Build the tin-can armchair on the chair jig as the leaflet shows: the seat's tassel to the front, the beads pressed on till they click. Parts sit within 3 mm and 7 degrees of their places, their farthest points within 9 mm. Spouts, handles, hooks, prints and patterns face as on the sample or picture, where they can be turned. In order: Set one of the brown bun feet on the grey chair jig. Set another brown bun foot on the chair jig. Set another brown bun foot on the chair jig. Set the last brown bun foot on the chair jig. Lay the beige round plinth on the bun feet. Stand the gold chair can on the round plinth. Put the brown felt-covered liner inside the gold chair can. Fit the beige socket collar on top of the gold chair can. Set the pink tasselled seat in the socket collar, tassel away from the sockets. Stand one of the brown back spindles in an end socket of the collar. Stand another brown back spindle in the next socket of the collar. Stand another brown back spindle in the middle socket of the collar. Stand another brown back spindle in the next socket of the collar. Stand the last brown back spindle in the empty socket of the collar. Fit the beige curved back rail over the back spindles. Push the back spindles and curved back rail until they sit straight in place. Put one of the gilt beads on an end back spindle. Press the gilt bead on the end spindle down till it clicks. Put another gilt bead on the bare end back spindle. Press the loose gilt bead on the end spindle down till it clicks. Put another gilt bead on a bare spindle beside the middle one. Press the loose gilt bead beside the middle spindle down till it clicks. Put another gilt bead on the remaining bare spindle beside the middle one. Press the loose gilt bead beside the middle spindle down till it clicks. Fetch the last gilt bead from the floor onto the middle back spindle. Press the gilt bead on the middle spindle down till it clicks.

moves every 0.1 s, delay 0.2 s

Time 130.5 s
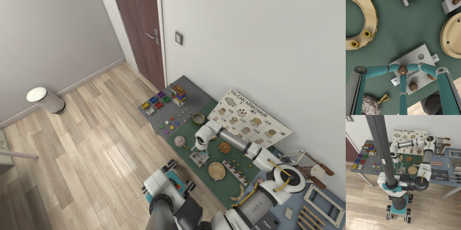C564 R547737291509599490469493405017t500483699i512507699m487507698e607640246

hold
hold
hold
R498500500
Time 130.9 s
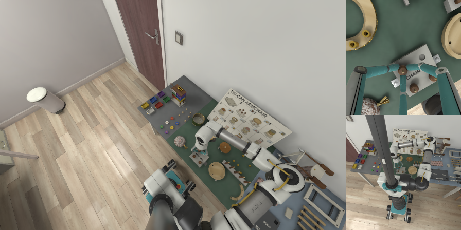C564 R547738292509599490469493405017t500483699i512507699m487507698e607641246

R498501500t500507498i491494497m508494497
Rt500502499i497498499m503498499
Rt500499500i501500500m499500500
Rt500499500i501501500m499501500
Rt500498500i502501500m498501500
